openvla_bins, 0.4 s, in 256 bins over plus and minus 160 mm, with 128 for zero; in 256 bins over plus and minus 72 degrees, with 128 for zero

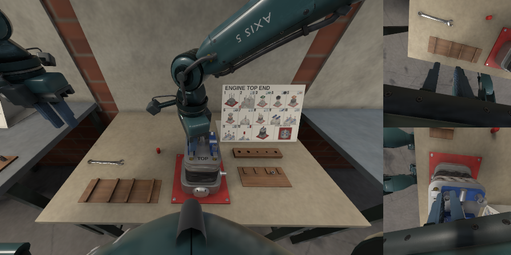R 0 50 373, -1 75 67, -31 -63 71, 12. L -332 -13 335, 0 76 65, 100 -1 0, 29. Base. Head 0 41. Camera 528, 0 -75 -66

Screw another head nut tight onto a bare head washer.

128 128 128 128 122 122 0 128 128 128 128 128 128 67 128 128 128 128 128
